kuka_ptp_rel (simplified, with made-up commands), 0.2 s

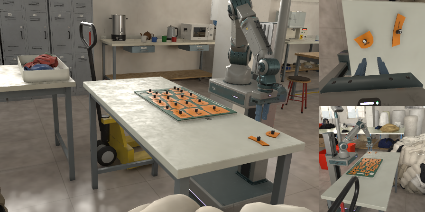R joints -41 43 30 102 -30 43 -10, 294 459 886, 0 -1 -100, 99 12 0, 32. Torso joints 535. Base. Camera 1275 1430 1329, -43 -85 -30, -90 44 4

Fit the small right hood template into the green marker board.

PTP_REL {A1 -4.16, A2 3.04, A3 -0.79, A4 -4.82, A5 -0.32, A6 1.81, A7 2.39}
